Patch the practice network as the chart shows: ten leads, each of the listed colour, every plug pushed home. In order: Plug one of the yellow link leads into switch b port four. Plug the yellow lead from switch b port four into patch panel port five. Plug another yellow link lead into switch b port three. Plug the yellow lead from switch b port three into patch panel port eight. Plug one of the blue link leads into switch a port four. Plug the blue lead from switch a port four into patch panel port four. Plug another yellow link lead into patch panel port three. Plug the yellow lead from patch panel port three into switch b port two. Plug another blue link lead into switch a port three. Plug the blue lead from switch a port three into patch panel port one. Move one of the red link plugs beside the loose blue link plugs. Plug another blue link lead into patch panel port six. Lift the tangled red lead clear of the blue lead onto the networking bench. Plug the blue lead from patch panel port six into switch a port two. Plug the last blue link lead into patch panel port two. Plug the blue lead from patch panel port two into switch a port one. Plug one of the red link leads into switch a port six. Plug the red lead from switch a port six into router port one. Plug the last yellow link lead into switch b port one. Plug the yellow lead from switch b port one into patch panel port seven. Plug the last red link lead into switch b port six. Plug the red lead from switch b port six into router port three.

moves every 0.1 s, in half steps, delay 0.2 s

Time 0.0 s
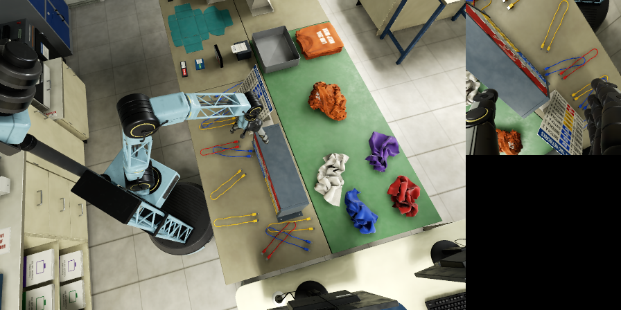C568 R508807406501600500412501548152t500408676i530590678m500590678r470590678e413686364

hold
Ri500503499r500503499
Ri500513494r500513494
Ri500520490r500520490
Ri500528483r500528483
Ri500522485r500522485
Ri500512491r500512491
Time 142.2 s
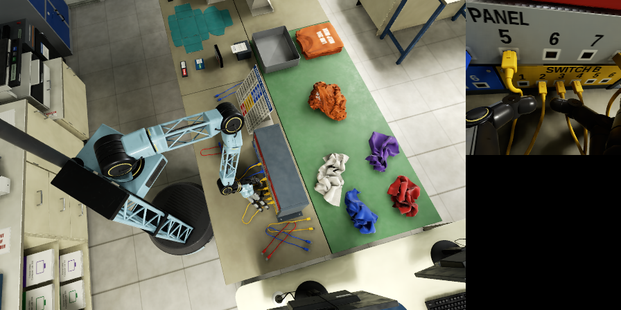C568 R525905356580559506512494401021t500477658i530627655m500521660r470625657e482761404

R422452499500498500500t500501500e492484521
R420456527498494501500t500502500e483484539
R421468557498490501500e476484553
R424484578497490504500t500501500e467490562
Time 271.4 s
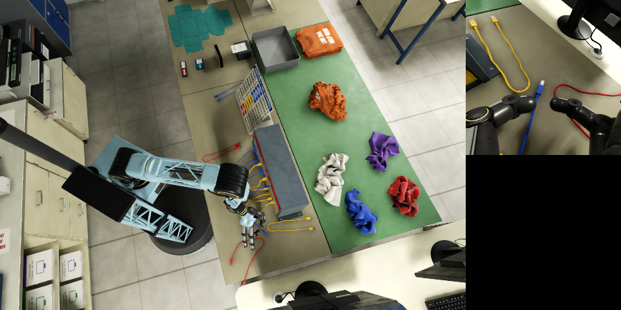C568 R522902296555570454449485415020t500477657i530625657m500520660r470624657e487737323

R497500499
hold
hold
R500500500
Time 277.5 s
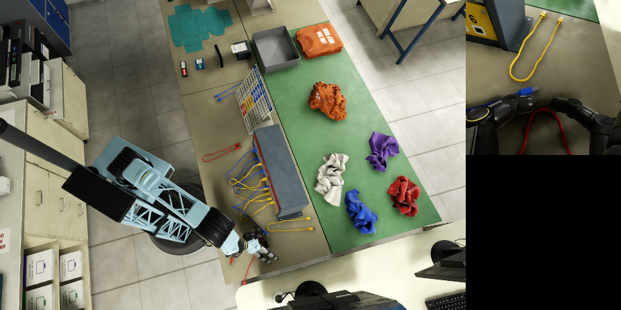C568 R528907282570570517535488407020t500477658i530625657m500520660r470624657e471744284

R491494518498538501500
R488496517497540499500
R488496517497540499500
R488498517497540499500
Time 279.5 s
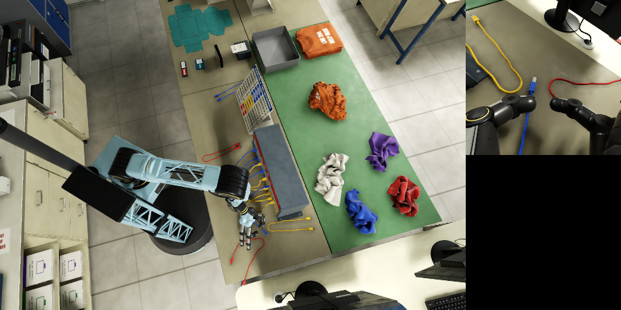C568 R520903294549570447437486423020t500477658i530625657m500520660r470624657e487740322

R543524502500494500500t500504498i500498502m500493497r500498502
R534528502t500501500i500500501m500499500r500501500
R522524499t500501500m500499500
R512520497t500506497i500496504m500491496r500496504
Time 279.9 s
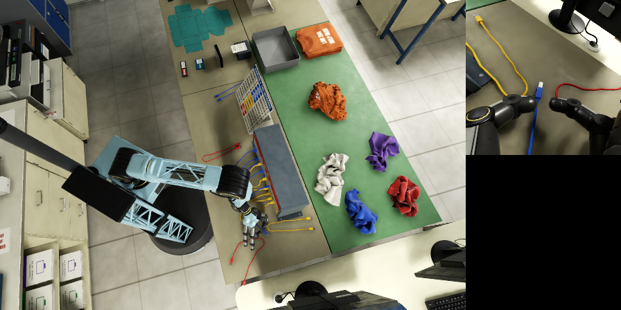C568 R526906294550570448439486422016t500478658i530624657m500518660r470624657e488743323

R501514497t500501500i500500499m500500501r500499501
Rt500502500i500501498m500498500
Rt500499502i500505496m500504503r500502498
hold
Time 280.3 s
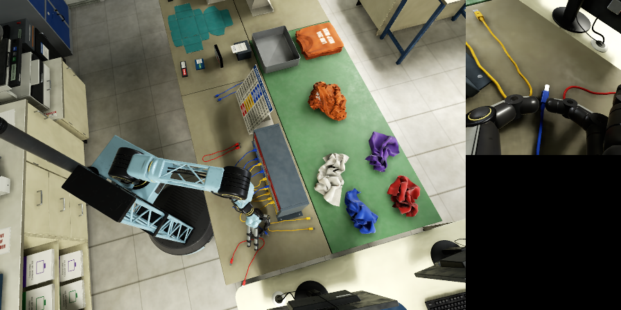C568 R528911294550570449440486422008t500482657i530621661m500513658r470623658e489748323

Ri500505496
Ri500504497
R501498502i500502498m500501500r500503497
hold
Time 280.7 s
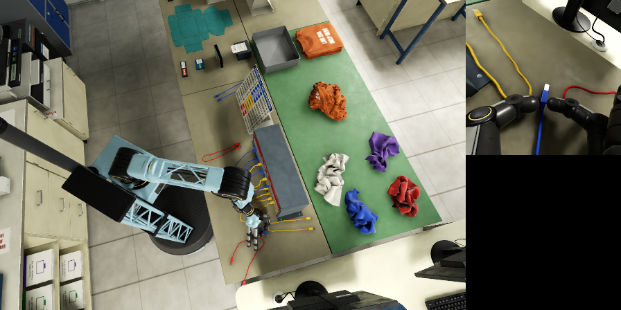C568 R528911294550570449440486421011t500481658i530623658m500516660r470623659e489748323

hold
hold
R504498503502498499500
R507498506503498496500
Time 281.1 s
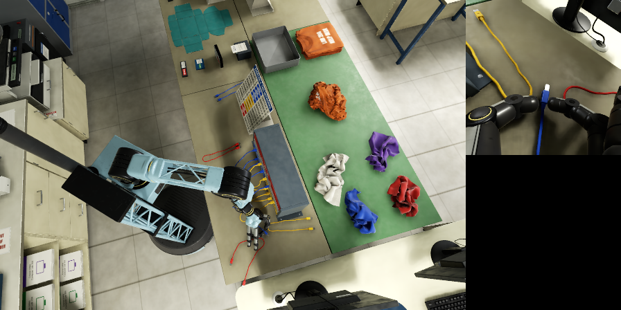C568 R529911294550570449440486421012t500481658i530623659m500517660r470623659e489747323

R508500507503500496500
R506504508
R505506506
R501506502
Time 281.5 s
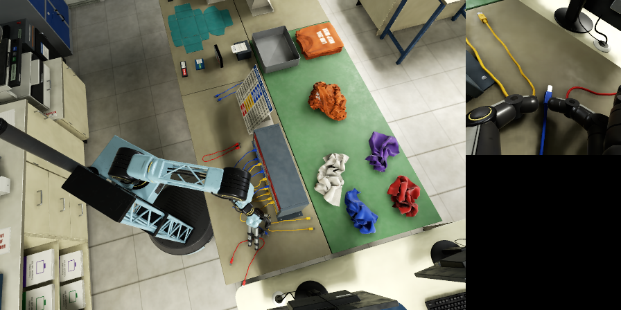C568 R530911295552570450440488421012t500481658i530623659m500517660r470622659e489747323

R499506498
R498506501
hold
hold
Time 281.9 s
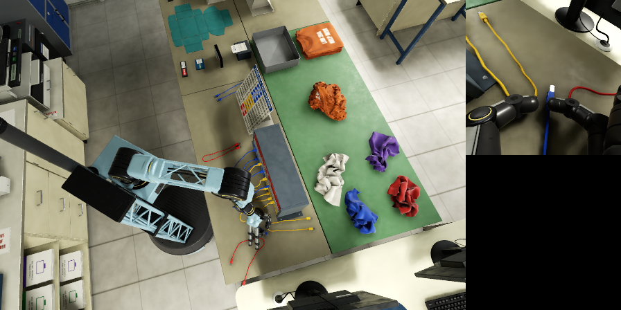C568 R530911295552570450440488421012t500481658i530623659m500516659r470622659e489748323

R500504500
Rm500501502
hold
R496502497
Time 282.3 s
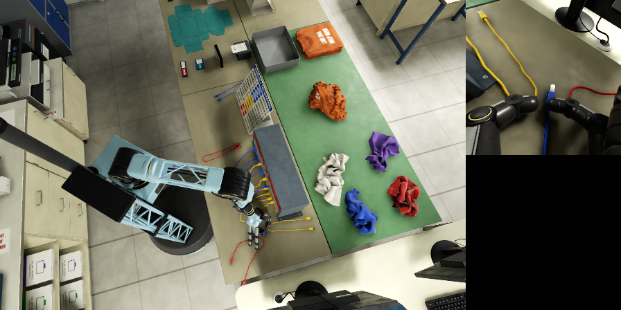C568 R530912295552570450440488421012t500481658i530623659m500516659r470622659e490749323

R493500494
R491500491m500502503
R491498491m500501501
R492498493498500501500
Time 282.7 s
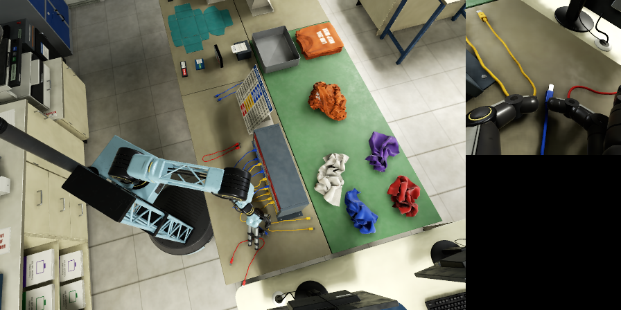C568 R529912294551570450440488421012t500481658i530623659m500517661r470622659e489748322

R492500493
R492502493m500500499
R489502492498500501500
R491504491
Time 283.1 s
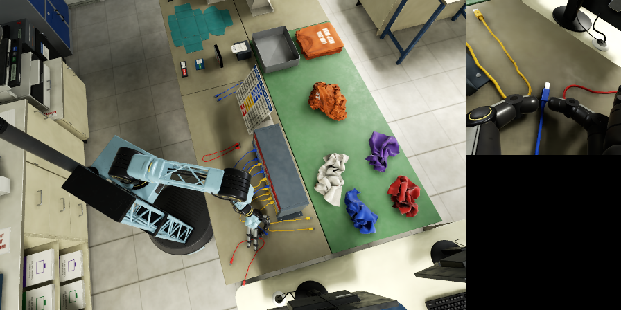C568 R528912293551570450440487421012t500481658i530623659m500517661r470622659e489748322

R492506493499500503500
R493508494
R493508494
hold
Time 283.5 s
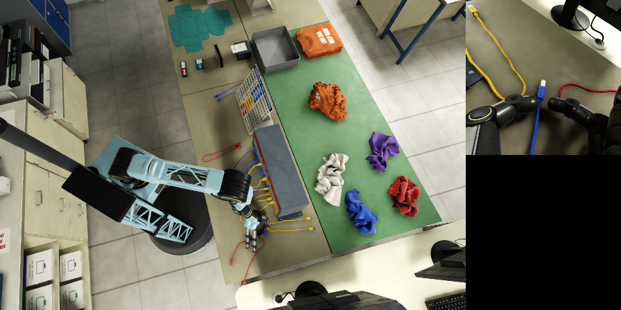C568 R526913291550570449440486421012t500481658i530623659m500517660r470622659e489749321

hold
hold
hold
hold
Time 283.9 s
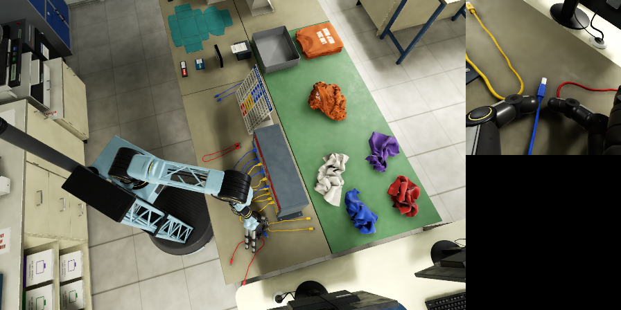C568 R525913291550570449440486421012t500481658i530623659m500517660r470622659e489750321

R500494500t500498500m500502500
R499488498t500497500m500504500
R500484500t500497500
R503484501
R516488506
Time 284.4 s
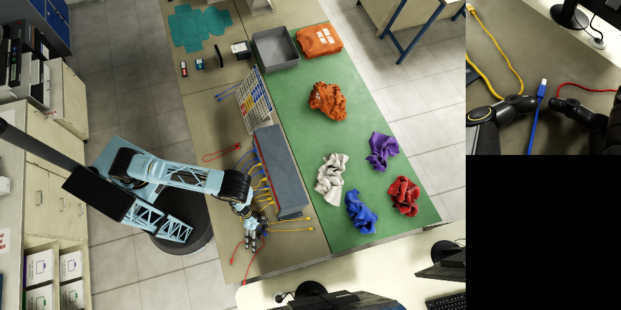C568 R525912291550570449440486421015t500480658i530623659m500518660r470622659e489749321

R526492508
R527498511501500497500
R520500515503500496500
R510504513
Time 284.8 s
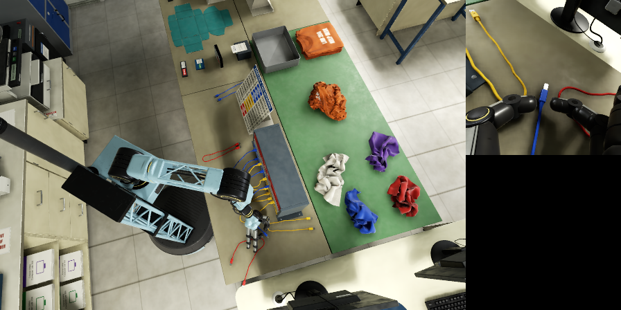C568 R529910292550570449440486421019t500478658i530623659m500521660r470622659e489747322

R506506508502500499500
R504506503
R502506499
hold
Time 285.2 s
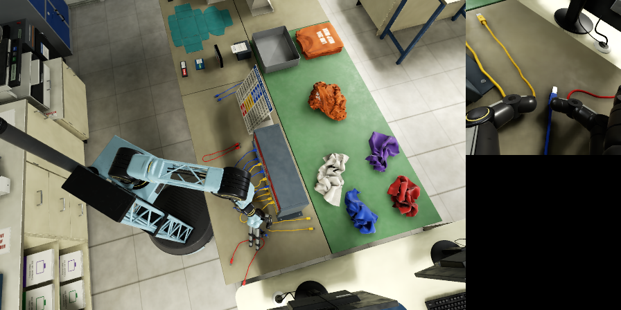C568 R531911294551570450440488421019t500478658i530623659m500521660r470622659e489748323

R498504501
hold
hold
R500502500
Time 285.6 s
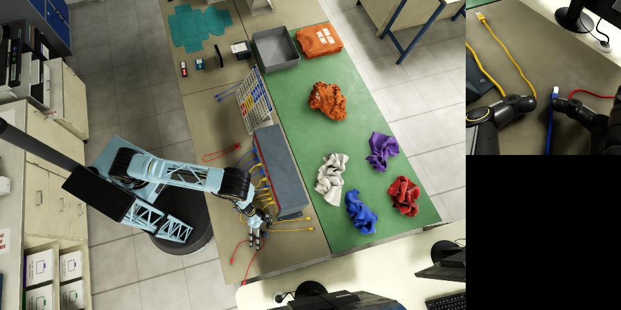C568 R531911294551570450440488421019t500478658i530623659m500520660r470622659e489748323

hold
R496500497
R493500494
R491500491
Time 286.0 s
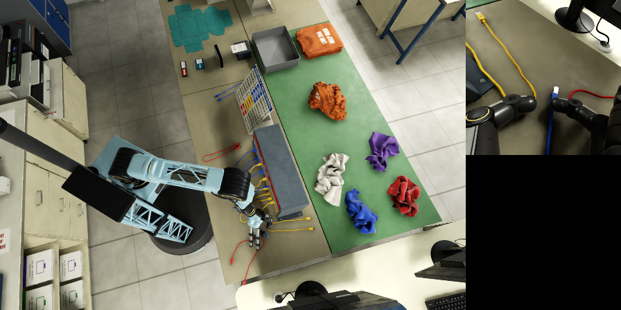C568 R531911294551570450440488421019t500478658i530623659m500520660r470622659e489748323

R491500491
R489500492498500501500
R490502494m500501501
R490502494
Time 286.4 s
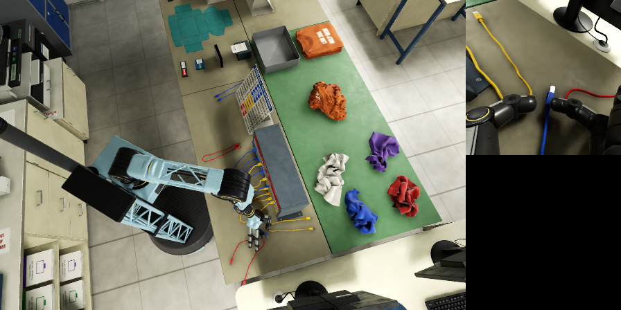C568 R530911292551570450440488421019t500478658i530623659m500520660r470622659e489748321

R492502493498500501500
R492504493
R493504494499500503500
hold
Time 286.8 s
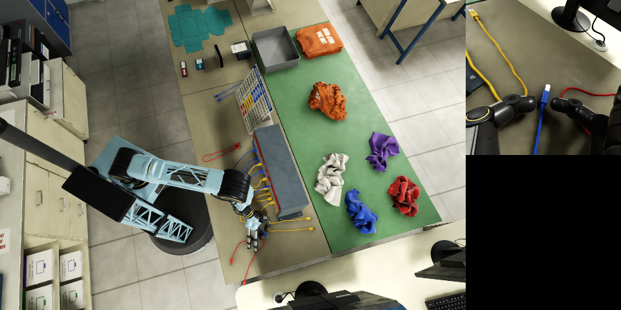C568 R528912291551570449440486421020t500477658i530623659m500521660r470622659e489749321

R499500498
hold
hold
R500496500
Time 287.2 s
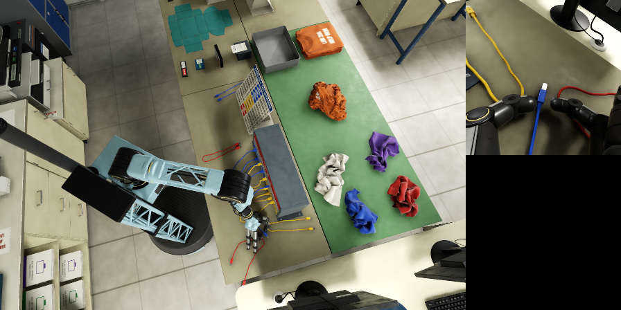C568 R527912290550570449440486421020t500477658i530623659m500521660r470622659e489749321

R501490502500498500500
R502486504500492500500
R504488505500484500500
R510490506501480497500
R514494511503480496500
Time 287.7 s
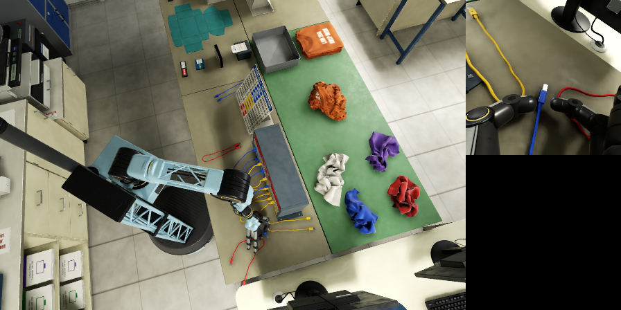C568 R528911291552570451443485419020t500477658i530623659m500521660r470622659e488747320

R515498513504488498500
R512504512504494498500
R508508507
R502508504
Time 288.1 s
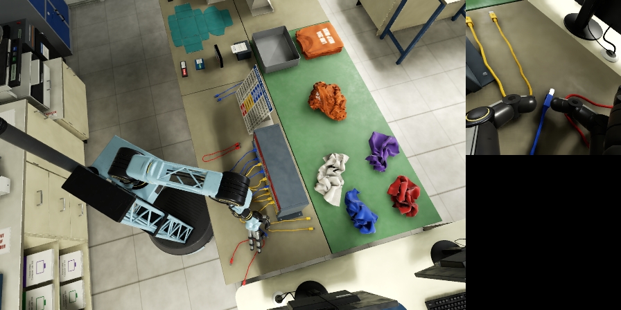C568 R530910292558570458452487413020t500477658i530623659m500521660r470622659e488746318

R501506502
R501506502
hold
Rm500499500
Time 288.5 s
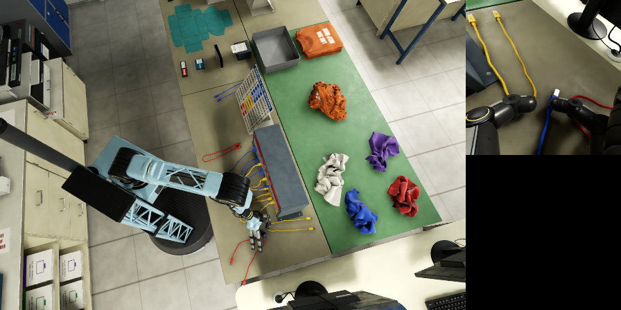C568 R531911294558570459453488413020t500477658i530623659m500521660r470622659e488748317

R498502496
R496502495498500501500
R492502493
R490502494
R492502493m500502501
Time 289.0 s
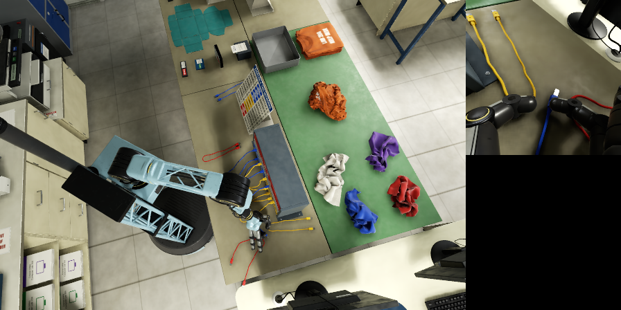C568 R531911293558570458453487413018t500477658i530623659m500519659r470622659e488748317

R492504493498500501500
R492506493
R490506494498502501500m500503502
hold
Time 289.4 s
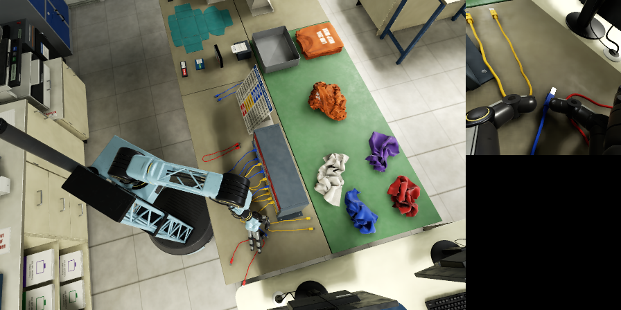C568 R529912292558570458453486413018t500477658i530623659m500519659r470622659e488748317

Rm500502502
Rm500501501
hold
Rm500499500
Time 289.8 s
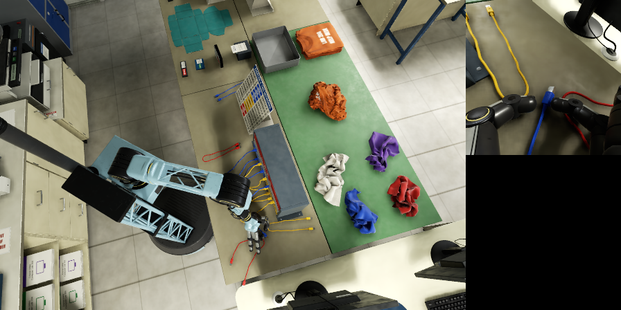C568 R528912291557570457452486413021t500477658i530623659m500522661r470622659e488749317

Rm500499499
hold
hold
R498498496
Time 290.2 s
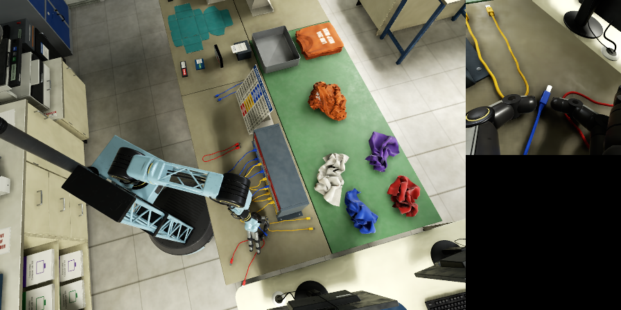C568 R528912291557570457452486413020t500477658i530623659m500521660r470622659e488749317

R497498495
R494500492
R492502493
R495504494
R497506499
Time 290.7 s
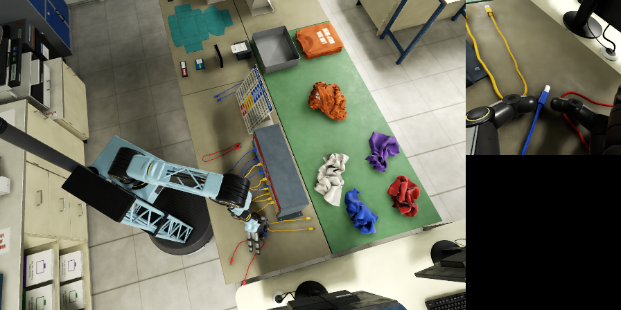C568 R528912290557570457452486413020t500477658i530623659m500521660r470622659e488749316

R500506500
R501504502
R500502500
hold
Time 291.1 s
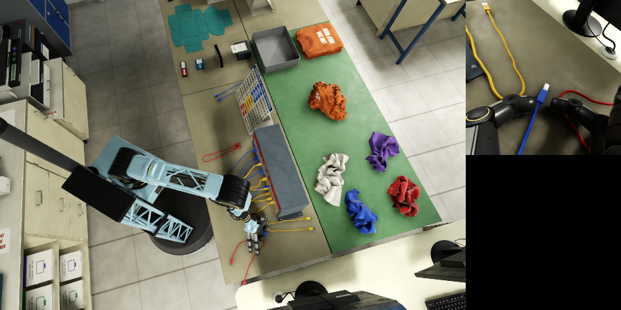C568 R527913289557570457452486413020t500477658i530623659m500521660r470622659e488750316

hold
Rt500502500i500502498m500498500r500502498
Rt500504500m500495500
R498500501t500504500
Rt500504500m500495500
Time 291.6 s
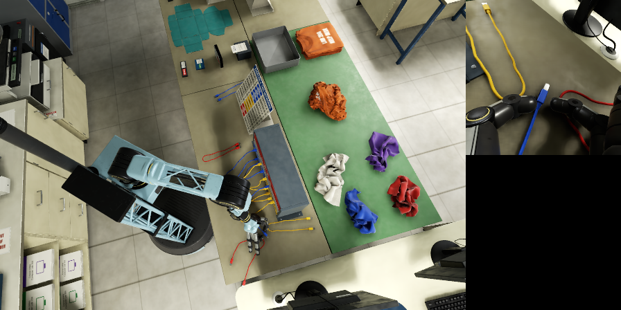C568 R527913289557570457452486413018t500478658i530623659m500520660r470622659e488750316

Rt500504500m500495500
Rm500495500
Rt500499500m500499500
Rt500505496i500501499m500490494r500501499
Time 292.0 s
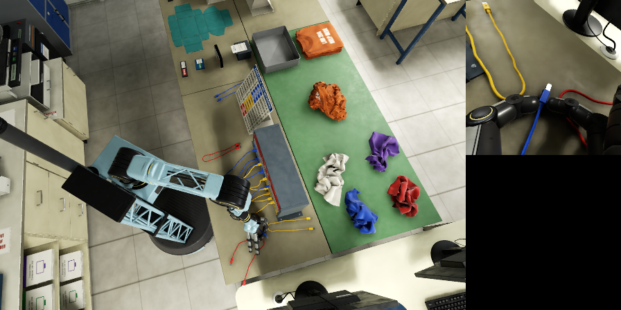C568 R527914289557570457452486413009t500482658i530622659m500515660r470621660e488750316

Rt500511492i500497502m500481487r500498502
Rt500515490i500493505m500476483r500494505
Ri500492506m500478485r500492506
Rt500516491i500495504m500476485r500491506
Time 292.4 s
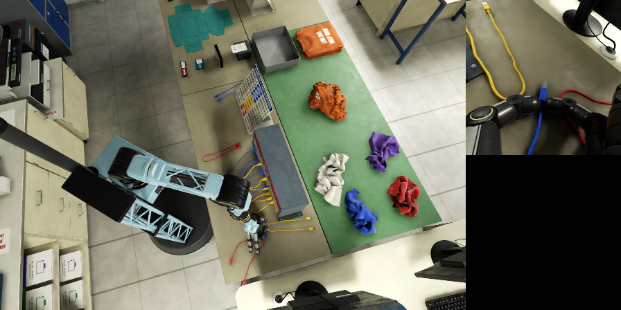C568 R527914289557570457452486413005t500483657i530618663m500512659r470620662e488750316

Ri500498501r500492506
Rm500476484r500492505
Rt500516490i500500499m500475483r500492505
hold
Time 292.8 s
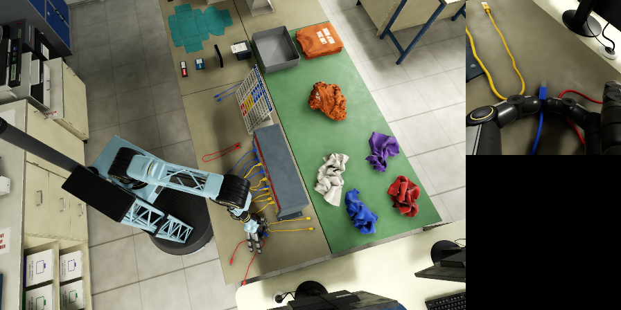C568 R527913289557570456452485414004t500484658i530607671m500512660r470615665e488750316

R501502502502498499500i500504497r500492505
hold
R501498502
R497482504r500492505
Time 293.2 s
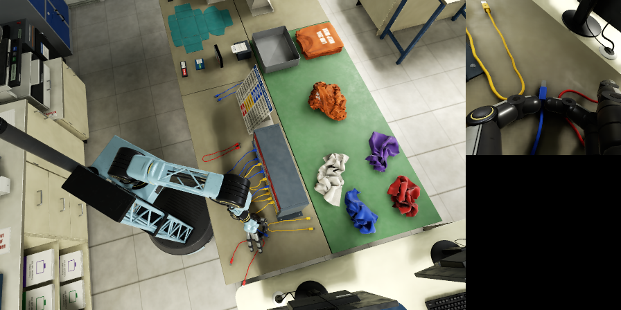C568 R527913289557570456453484413004t500484658i530602674m500512660r470612667e488750317

R490464507
R481446511r500492505
R475444512i500506496r500492504
R482464509
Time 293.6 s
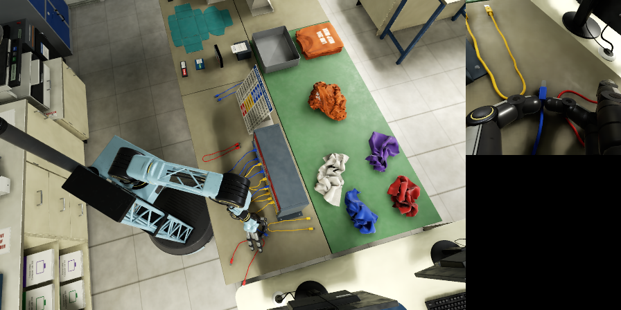C568 R526910290557570457453485413004t500484658i530602674m500512660r470605671e487746317

hold
Rr500496501
hold
R500498500
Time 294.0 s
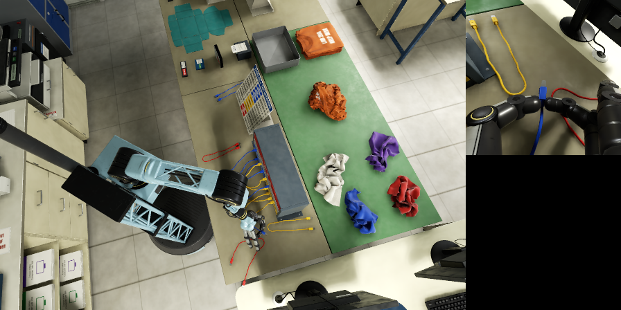C568 R523902292557570457453486413004t500484658i530603673m500512660r470597675e486739317

Ri500506496r500511494
Rr500516491
Ri500506496r500516491
Ri500506496r500515490
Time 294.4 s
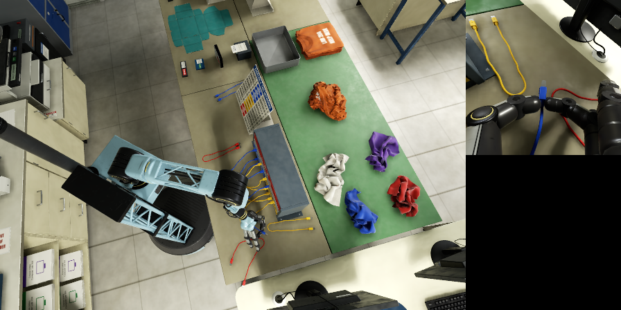C568 R523902292558570457453486413004t500484658i530604673m500512660r470600673e485739317

Ri500506496r500512492
Ri500506496r500510493
Ri500506496r500507495
Ri500506496r500506495
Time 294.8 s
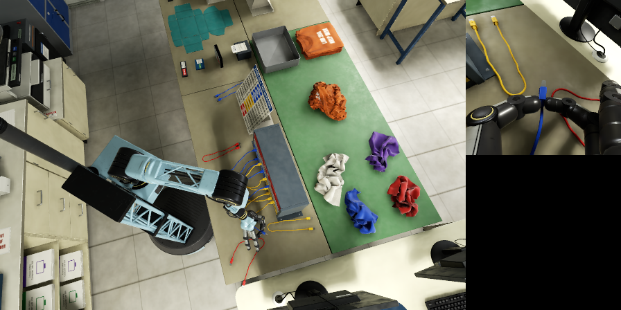C568 R523902292558570457453486413004t500484658i530606672m500512660r470616663e485739317

hold
hold
R494502507500506500500
R487504515500512500500
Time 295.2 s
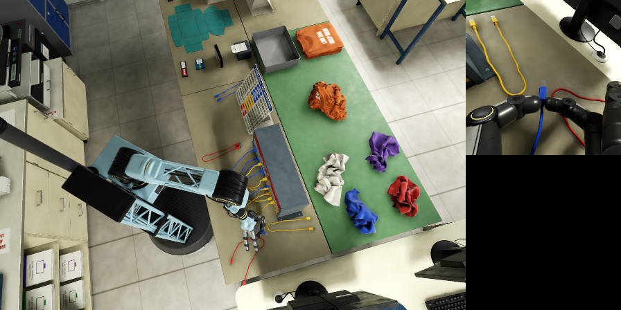C568 R523902292558570457453486413004t500484658i530612667m500512660r470625657e486739317

R480508523500516500500
R477510526498520501500
R475514527498524501500
R476520529500524500500
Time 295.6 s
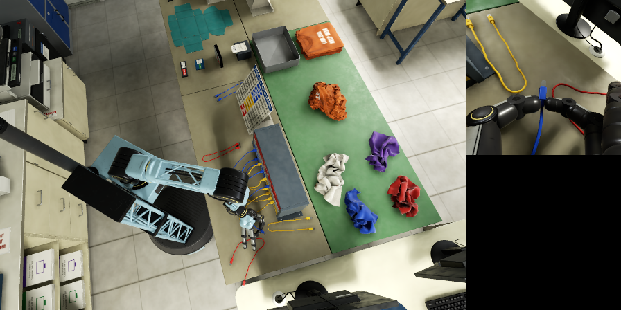C568 R521903294555570454447486416004t500484658i530613667m500512660r470625656e487740320

R480530523500520500500
R488540512500514500500
R495538504
R500530500
